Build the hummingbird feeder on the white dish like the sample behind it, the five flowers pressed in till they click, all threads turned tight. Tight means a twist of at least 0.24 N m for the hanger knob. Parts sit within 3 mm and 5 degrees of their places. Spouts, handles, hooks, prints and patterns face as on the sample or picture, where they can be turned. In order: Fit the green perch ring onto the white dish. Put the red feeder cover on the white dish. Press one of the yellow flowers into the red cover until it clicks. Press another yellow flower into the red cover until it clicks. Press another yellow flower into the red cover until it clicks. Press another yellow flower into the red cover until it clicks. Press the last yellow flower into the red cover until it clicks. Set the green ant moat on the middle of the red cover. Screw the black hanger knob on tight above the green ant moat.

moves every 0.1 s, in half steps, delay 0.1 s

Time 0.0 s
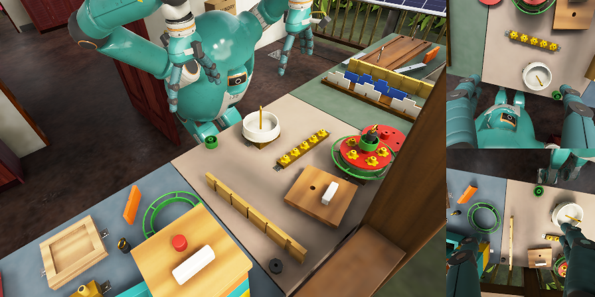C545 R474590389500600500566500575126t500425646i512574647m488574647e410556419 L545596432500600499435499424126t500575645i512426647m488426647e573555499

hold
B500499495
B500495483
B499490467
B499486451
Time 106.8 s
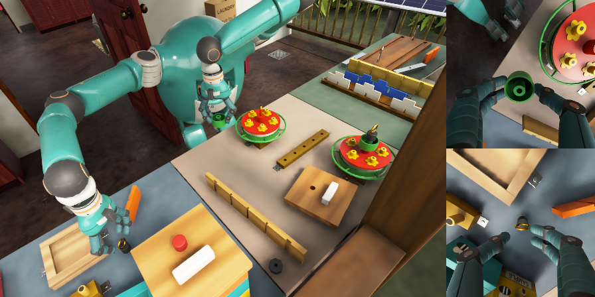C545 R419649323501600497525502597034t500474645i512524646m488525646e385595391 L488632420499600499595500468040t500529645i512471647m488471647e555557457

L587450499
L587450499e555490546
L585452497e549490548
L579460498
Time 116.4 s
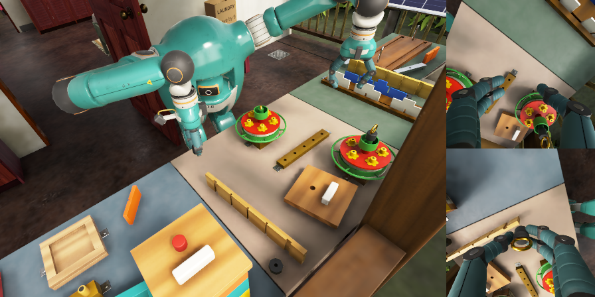C545 R475625380501600497468503595017t500482645i512516647m488515646e402583388 L588618429499600502595501468053t500536645i512465647m488465647e597570501

R574486574500482500500
R574484574500482500500
R576484577500482500500e583480499
R576486577500482500500e586476505
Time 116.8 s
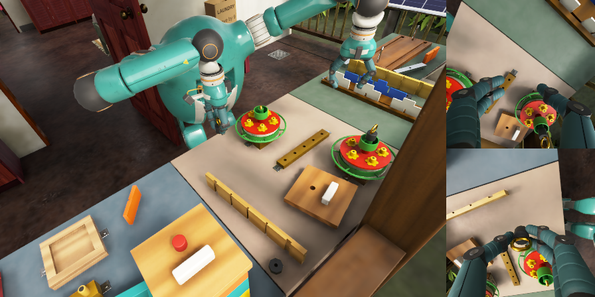C545 R491621397500600497455503589017t500482645i512516647m488515646e419580386 L588618429499600502595501468053t500536645i512465647m488465647e597570501

R576484575500480500500e589480510
R577484573502480500500e589484514
R576486575502482500500e588484520
R576486577500482500500e590482528
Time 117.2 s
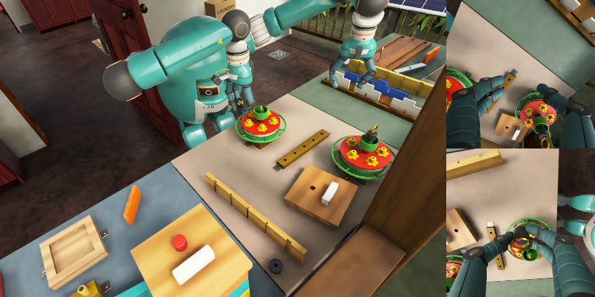C545 R507618413500600498443502582017t500482645i512516647m488515646e439576390 L588618429499600502595501468053t500536645i512465647m488465647e597570501

R574488574500482500500
R569494568500482498500
R549512548500484498500
R525532525500488500500
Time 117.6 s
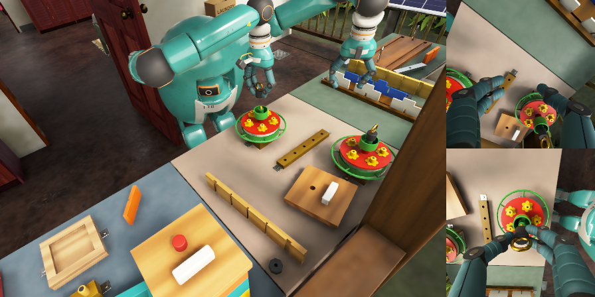C545 R521618427501600497433502574017t500482645i512516647m488515646e456575396 L588618429499600502595501468053t500536645i512465647m488465647e597570501

R509526509500494500500
R502512502
hold
hold
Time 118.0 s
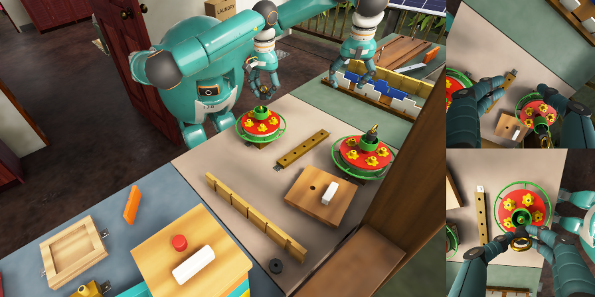C545 R523621428500600497431502572017t500482645i512516647m488515646e457577396 L588618429499600502595501468053t500536645i512465647m488465647e597570501

hold
R492508495500502498500
R487518491500504498500
R489522491500504498500
R493524493500504498500e487504493
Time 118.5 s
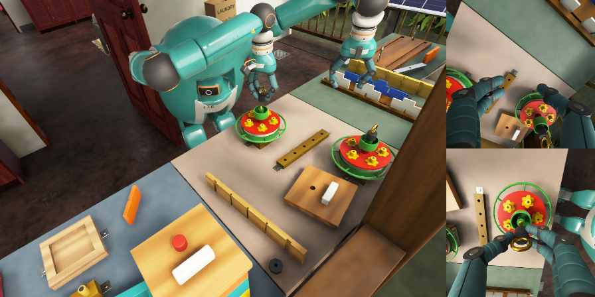C545 R521624427502600497432503573017t500482645i512516647m488515646e455579394 L588618429499600502595501468053t500536645i512465647m488465647e597570501

R496522496e492504495
R498516498
R500516500
R500516500
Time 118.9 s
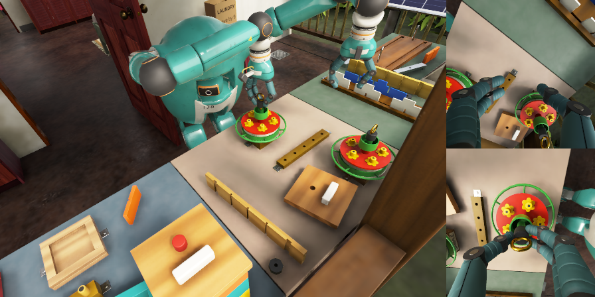C545 R520628426502600497433504574017t500482645i512516647m488515646e454580393 L588618429499600502595501468053t500536645i512465647m488465647e597570501

hold
Rt500511496
Rt500513495i500489496m500493498
Rt500514495i500488496m500492498
R500504500500502500500t500515494m500492497
R500502500500520500500
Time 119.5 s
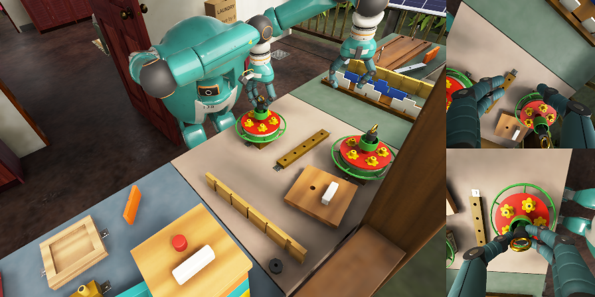C545 R520629426502600497433504574016t500482645i512516646m488515646e454580393 L588618429499600502595501468053t500536645i512465647m488465647e597570501

R500502500500542500500
R500502500500572500500
R498502500500596498500e499478508
R498502500500608498500
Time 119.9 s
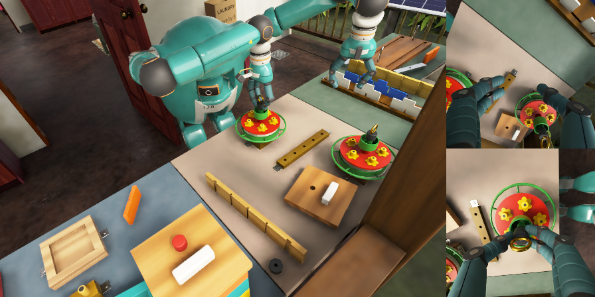C545 R520629426502600497466504594016t500482645i512516646m488515646e453578394 L588618429499600502595501468053t500536645i512465647m488465647e597570501

R498502500500612498500
R498502498500612498500e495478508
R498502498500612498500
R498502500500610498500e491472509
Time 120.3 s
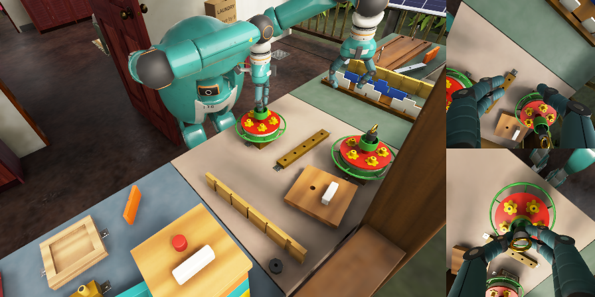C545 R520629426501600496546503589016t500482645i512516646m488515646e453573396 L588618429499600502595501468053t500536645i512465647m488465647e597570501

R498502502500610496500
R498502502500610496500
R498504502502610498500e495474511
R498504500502610498500
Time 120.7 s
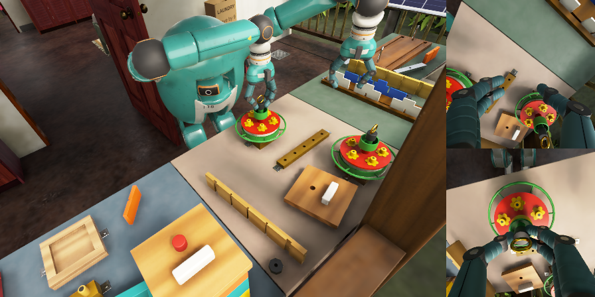C545 R520629426500600497596501528016t500482645i512516646m488515646e451568398 L588618429499600502595501468053t500536645i512465647m488465647e597570501

R498502502500612498500
R500502502500612498500e496474516
R500504502500610498500
R500502502500610498500e496472518
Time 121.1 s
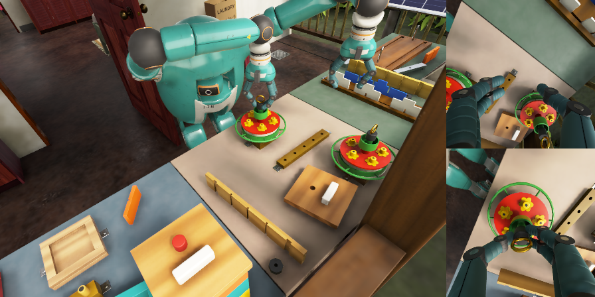C545 R519629426499600498586499449016t500482645i512516646m488515646e450562401 L588618429499600503595501468053t500536645i512465647m488465647e597570501

R500502504500612498500
R500504502500610498500e496470520
R500504502502610496500
R500502502500610496500i500487495e497488508
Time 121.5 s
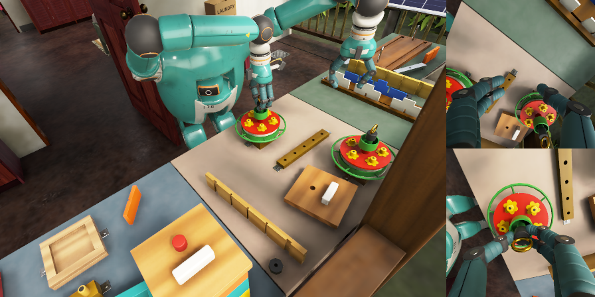C545 R519629426500600498522498402016t500483645i512516646m488515646e449556405 L588618429499600502595501468053t500536645i512465647m488465647e597570501

R502502502500610498500e500500500
R502504502500610498500 L500500500
R502504502502604498500
R500502502502566498500
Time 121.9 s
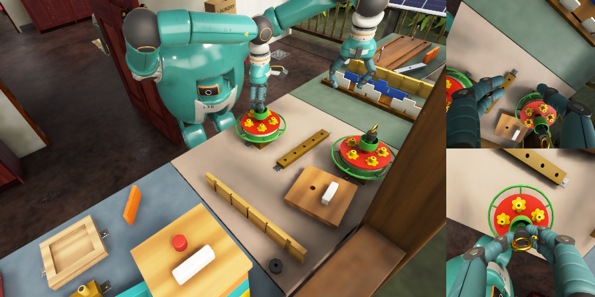C545 R520629427501600499445500417016t500483645i512516646m488515646e449554407 L588618429499600502595501468053t500536645i512465647m488465647e597570501

R500502500500524500500
hold
hold
Rt500510496i500490496m500493498
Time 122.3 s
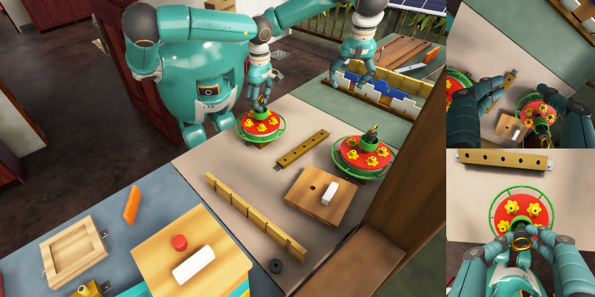C545 R520629427502600499429500430016t500482645i512516646m488515646e449553407 L588618429499600502595501468053t500536645i512465647m488465647e597570501

Rt500503499i500496499m500498500
Rt500499500i500501500m500501500
Rt500498500i500502500m500502500
Rt500497500i500503500m500503500
Rt500496500i500504500m500504500
Rt500497500
Rt500499500i500504500m500503500
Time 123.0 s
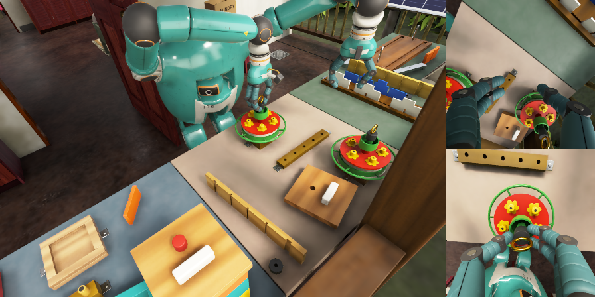C545 R520630427501600499429500429025t500478645i512520647m488519646e449553407 L588618429499600502595501468053t500536645i512465647m488465647e597570501

R500500500500496500500t500499500m500502500
R500500500500476500500m500502500
R500500500500452500500
R500500500500424502500m500501501
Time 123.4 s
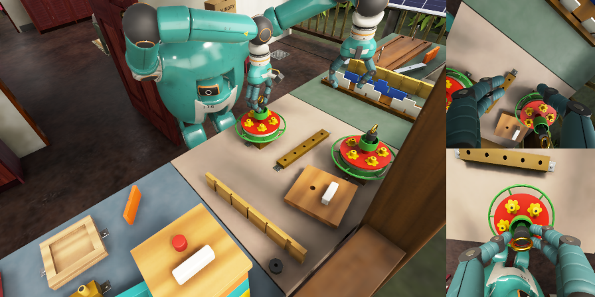C545 R520630427502600499438500421029t500477645i512523647m488522646e449555406 L588618429499600502595501468053t500536645i512465647m488465647e597570501

R500498500500402502500
R500498500498394502500
R498498500498392502500e504524484
R498500500500394504500
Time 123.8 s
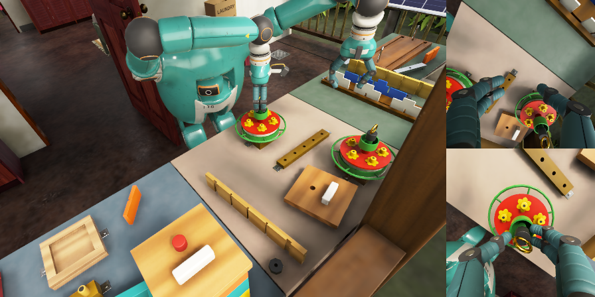C545 R520629427501600498504498400029t500477645i512523647m488523647e450561401 L588618429499600502595501468053t500536645i512465647m488465647e597570501

R500500500500392502500
R500500498500394502500e502524486
R498500498500392502500
R498500498498392502500
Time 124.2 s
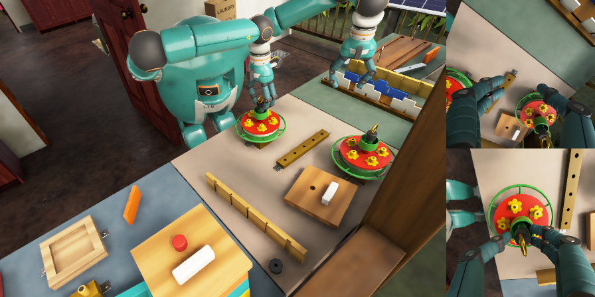C545 R519629427500600498574499433029t500477645i512523647m488523647e451567398 L588618429499600502595501468053t500536645i512465647m488465647e597570501

R500500500498392502500e503524488
R500500500500392502500
R500500498500392502500e503522490
R500502498500392502500
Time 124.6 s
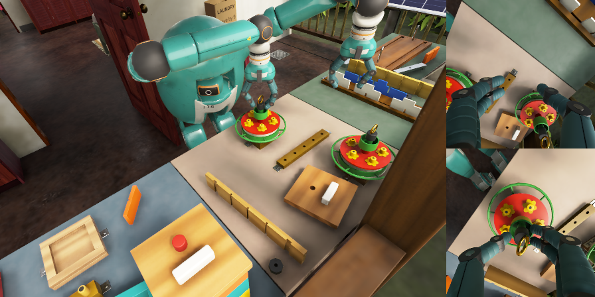C545 R519629426500600497600500507029t500477645i512523647m488522647e452572395 L588618429499600502595501468053t500536645i512465647m488465647e597570501

R500500498498392504500
R500500498500392504500e507524493
R502500498500392502500
R502500500500392502500e503518494
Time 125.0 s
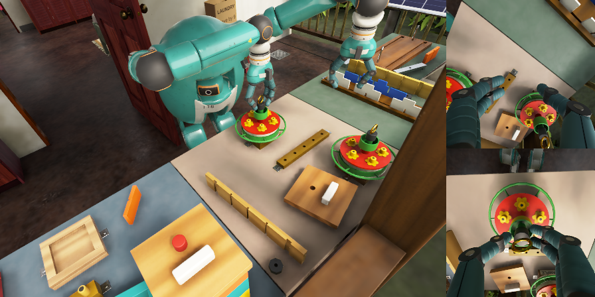C545 R519629426500600497565502576029t500477645i512523647m488522647e453578394 L588618429499600502595501468053t500536645i512465647m488465647e597570501

R502500500500392502500
R502500500500394502500
R502500500500392502500e506518497
R502500498498392502500
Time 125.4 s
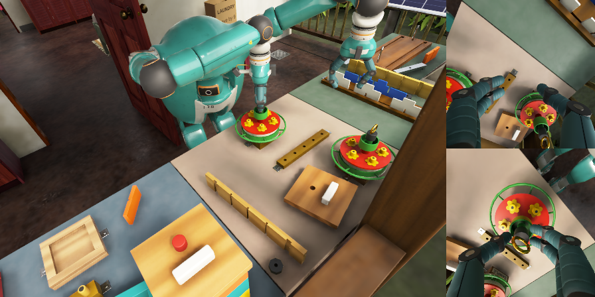C545 R520629426501600498491502600029t500477645i512523647m488522647e454582393 L588618429499600502595501468053t500536645i512465647m488465647e597570501

R502500500498392502500
R502502502500392504500e508516499
R502500502500390504500
R502500502500392502500e500500500
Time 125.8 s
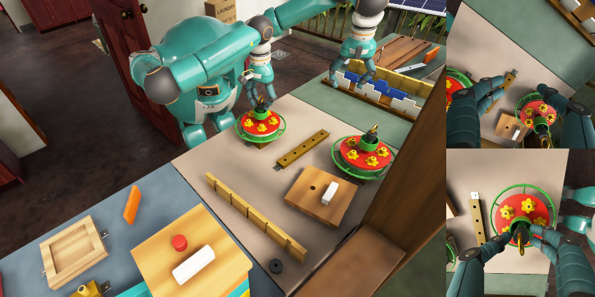C545 R520629426501600498422502563029t500477645i512523647m488522647e456586392 L588618429499600502595501468053t500536645i512465647m488465647e597570501

R500500502500392502500e498490502
R500498502498394502500
R500502502498400502500
R500502500500436502500
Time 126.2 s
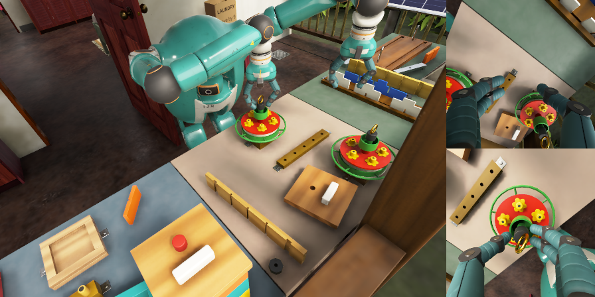C545 R520629426501600498401501489029t500477645i512523647m488522647e456587392 L588618429499600502595501468053t500536645i512465647m488465647e597570501

R500500500500476500500
R500500500500496500500
hold
Rt500503501i500496500m500495500
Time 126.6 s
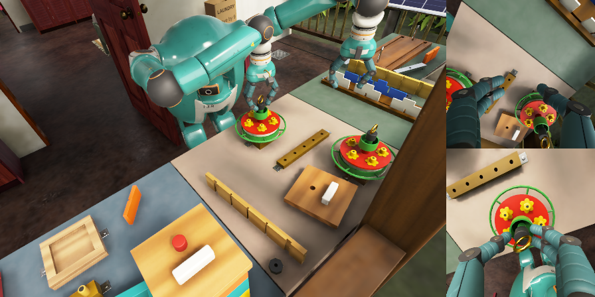C545 R520629427501600498405500470029t500477645i512523647m488522647e456587392 L588618429499600502595501468053t500536645i512465647m488465647e597570501

Rt500504501i500495500m500494500
Rt500504500i500495500m500494500
Rt500506500i500495500m500494500
Rt500506500i500495500m500494500
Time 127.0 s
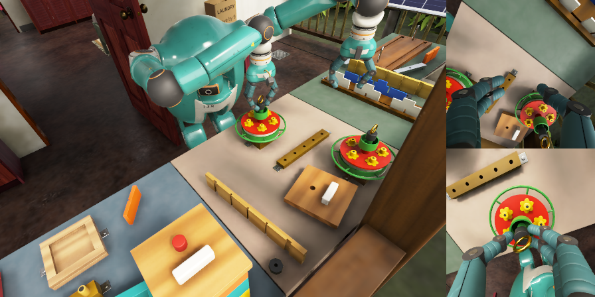C545 R520629427501600498405500470020t500481646i512519647m488517647e456587392 L588618429499600502595501468053t500536645i512465647m488465647e597570501

Rt500503500i500499500m500499500
Rt500506497i500495498m500494497
Rt500512494i500490496m500489495
R500500500500504500500t500517492i500485494m500485494
R500500500500520500500t500516493i500487495e498492500
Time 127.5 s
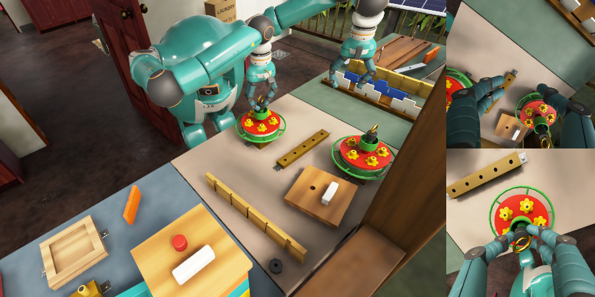C545 R520630426501600498404500471015t500484645i512517646m488515647e456587392 L588618429499600502595501468053t500536645i512465647m488465647e597570501

R500502500500540500500t500516493i500486495
R500502498500570498500i500487495
R500500498500596498500e492484501
R500500498500608498500
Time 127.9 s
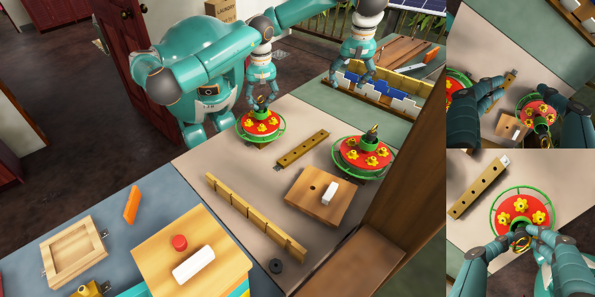C545 R520630426501600498402501519015t500484645i512516646m488514646e455585393 L588618429499600502595501468053t500536645i512465647m488465647e597570501

R500502498500612498500e492478503
R498500498500612496500
R498500500500612496500
R498502500500612498500e492480503
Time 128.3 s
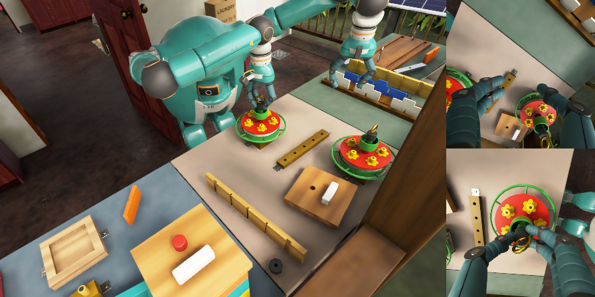C545 R520630426501600497447503585015t500483645i512516646m488514646e454581393 L588618429499600502595501468053t500536645i512465647m488465647e597570501

R498502500500610498500
R498502500500610498500e489476505
R498502500502610496500
R498500500500610498500e493476507
